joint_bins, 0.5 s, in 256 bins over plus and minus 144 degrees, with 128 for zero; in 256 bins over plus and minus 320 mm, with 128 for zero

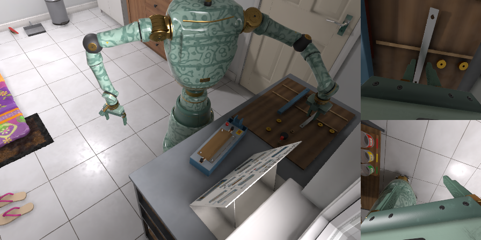R joints -24 85 -50 98 43 -17 88, 102 -523 682, 0 0 -100, -56 -83 0, 110. L joints 53 66 -60 75 100 -91 148, 453 531 843, -2 7 -100, 92 40 1, 27. Torso joints 345. Base. Camera 1175 -427 1798, -65 19 -73, 24 97 3

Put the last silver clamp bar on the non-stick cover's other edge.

128 128 128 128 128 128 128 255 127 127 128 126 127 129 128 63 128 128 128 128
